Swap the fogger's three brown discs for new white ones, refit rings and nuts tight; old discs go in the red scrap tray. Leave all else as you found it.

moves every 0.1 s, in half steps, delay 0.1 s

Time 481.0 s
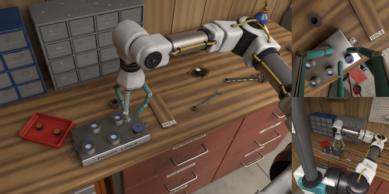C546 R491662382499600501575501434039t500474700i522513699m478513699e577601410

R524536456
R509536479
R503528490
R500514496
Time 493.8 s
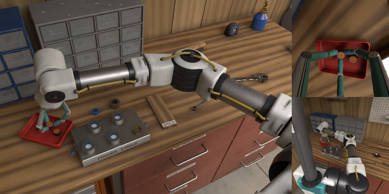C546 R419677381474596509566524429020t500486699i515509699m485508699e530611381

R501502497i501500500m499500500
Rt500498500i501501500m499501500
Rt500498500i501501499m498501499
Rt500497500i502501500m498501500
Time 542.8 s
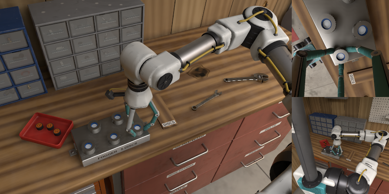C546 R496671374500600500542500591037t500476699i523509700m480515699e580593410

R499498498t500499500i501502500m498501500
Rt500499500i501502500m498501500
Rt500497500i503502500m497501500
hold
Ri502501500
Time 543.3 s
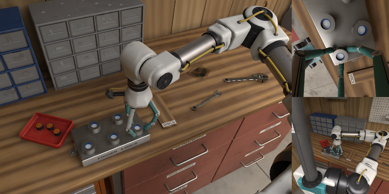C546 R496671375500600500542500591043t500473699i526512700m477516699e580593410

Rt500499500i500502500m498499500
Rt500499500
Ri499502500m498499500
R499494496
R499480496
R499464496t500497500i502502500m498501500
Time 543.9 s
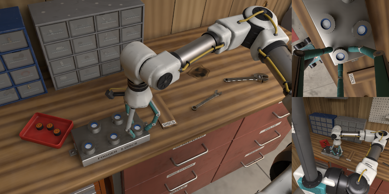C546 R496671374500600500542500591048t500470699i527515700m474515699e580593410

R499446498t500491500i507504500m493504500
R499430498t500487500i511507500m488506500
R499408498t500485500i514508500m486508500
R499392496t500488500i511507500m489507500
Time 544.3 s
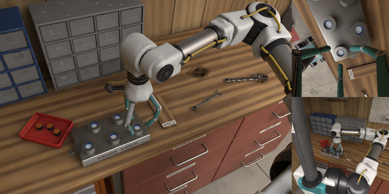C546 R496663375500600500542500591065t500461699i533519700m467519699e580589409

R500386496e509442484
R500390496
R500410496
R499434496m499500500
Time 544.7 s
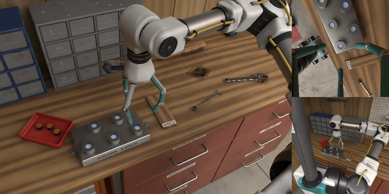C546 R496645375500600500542500591089t500449699i544526700m456526699e581579406

R499464496
hold
hold
hold
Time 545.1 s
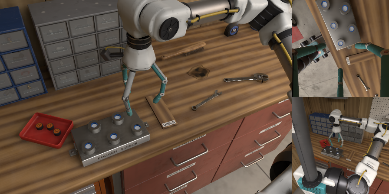C546 R496636374500600500542500591090t500449699i544526700m456526699e581575405

hold
hold
hold
hold
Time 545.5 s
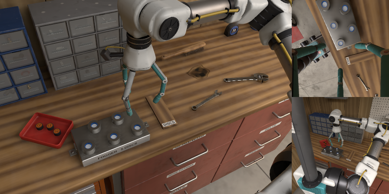C546 R496636374500600500542500591090t500449699i544526700m456526699e581575405

hold
hold
hold
hold
